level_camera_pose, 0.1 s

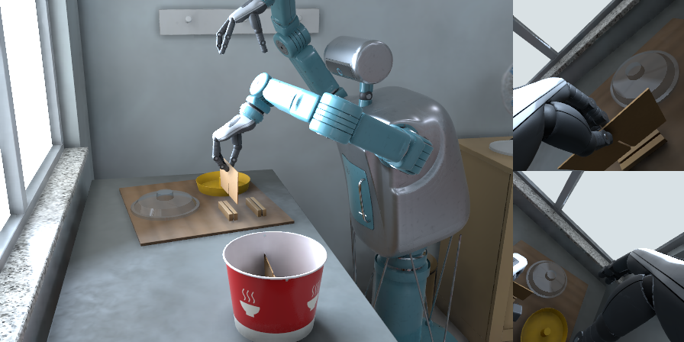R -36 145 1544, 0 100 0, -98 0 -20, 96, tips 15 -12 123, 21 106 124, 4 106 125. L -75 429 1380, 0 100 0, 94 0 35, 0, tips 15 -40 124, 24 -52 125, 7 -52 125. Base. Camera 574, 0 31 95, 100 0 0
R491536636500600500402500480096t500500500i500500500m500500500 L481607595500600500594500535000t500500500i500500500m500500500 B500500500

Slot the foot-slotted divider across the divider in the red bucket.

L481606595500600500594500535000t502482492i498508496m499510495
